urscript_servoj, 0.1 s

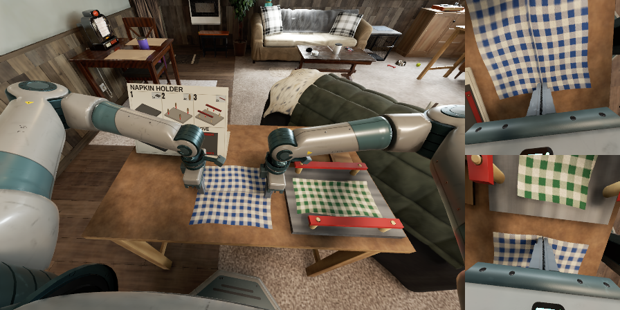R joints 87 25 -105 121 -101 78 2, 467 -67 813, 0 0 -100, -100 -9 0, 2. L joints 89 42 -109 131 76 -76 6, 443 182 813, 0 0 -100, -100 -10 0, 2. Torso joints 664. Base. Head 9 48. Camera 132 13 1387, 66 11 -75, 16 -99 0
servoj([1.5259, 0.4445, -1.8331, 2.1073, -1.7583, 1.3540, 0.0307]) # right
rq_move(251) # right
servoj([1.5611, 0.7383, -1.9062, 2.2783, 1.3319, -1.3228, 0.0993]) # left
rq_move(251) # left
set_torso([0.664])
set_base([0.000, 0.000, 0.0000])
set_head([0.1595, 0.8382])

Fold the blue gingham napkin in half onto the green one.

servoj([1.5768, 0.4528, -1.7959, 2.1339, -1.6922, 1.3833, 0.0339]) # right
rq_move(255) # right
servoj([1.6192, 0.7498, -1.8699, 2.3074, 1.4095, -1.3550, 0.0976]) # left
rq_move(255) # left
set_base([0.000, 0.000, 0.0003])
set_head([0.1606, 0.8371])
